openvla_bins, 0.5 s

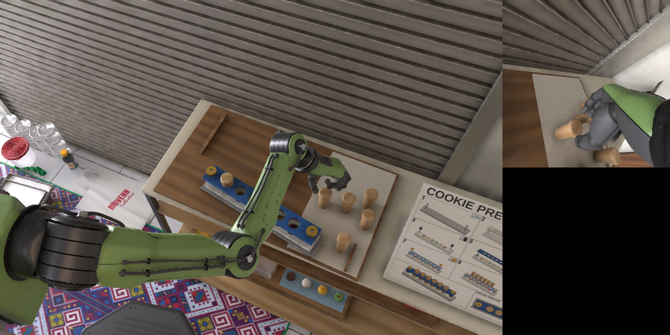R 203 53 1251, 9 68 73, 98 -20 7, 45, tips 15 17 125, 24 77 125, 7 77 126, -10 40 66. Base. Camera 1210, -4 -52 -85

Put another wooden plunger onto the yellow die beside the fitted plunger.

129 139 145 127 122 119 119 128 128 128 128 128 128 128 128 128 128 128 128 128 128 128
